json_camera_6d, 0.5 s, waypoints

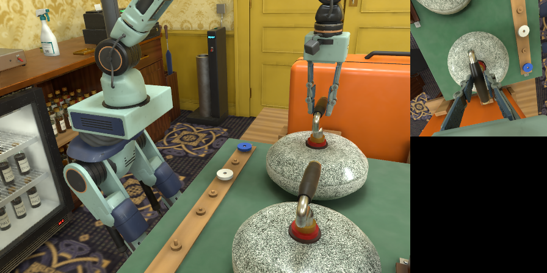R 297 -79 891, 5 90 44, -90 -15 41, 31. Base. Camera 1325, -6 -90 -44
{"arm": {"position": [0.297, -0.079, 0.891], "rotation": [-0.432, 0.419, -0.799, -0.900, -0.148, 0.409], "gripper": 0.031}, "base": [0.000, 0.000, 0.000]}

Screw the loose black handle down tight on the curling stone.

{"arm": {"position": [0.297, -0.082, 0.889], "rotation": [-0.441, 0.416, -0.795, -0.896, -0.151, 0.418], "gripper": 0.055}, "base": [0.000, 0.000, 0.000]}
